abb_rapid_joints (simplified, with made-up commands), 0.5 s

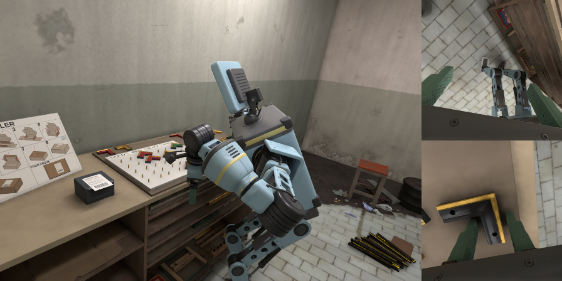R joints 120 138 -88 106 -89 91 9, 92 -684 886, 0 0 -100, -66 -75 0, 42. L joints 132 84 -72 118 -62 105 -138, 371 382 1043, 1 -26 -97, 0 -97 26, 110. Torso joints 354. Base. Camera 367 1129 1486, -5 -94 -34, -99 1 11
T_ROB_R: MoveAbsJ [119.9,138.1,-88.5,106.4,-89.0,90.6,9.2], v10, fine, tool0;
T_ROB_R: g_MoveTo 42.1;
T_ROB_L: MoveAbsJ [131.9,84.0,-71.9,117.8,-62.3,105.1,-138.3], v10, fine, tool0;
T_ROB_L: g_MoveTo 110.0;
Set_torso [354.5];
Set_base [0.0,0.0,0.0];

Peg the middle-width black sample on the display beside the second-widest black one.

T_ROB_R: MoveAbsJ [119.8,138.2,-88.1,106.4,-88.9,90.8,9.3], v10, fine, tool0;
T_ROB_R: g_MoveTo 0.4;
Set_base [0.1,0.0,0.0];
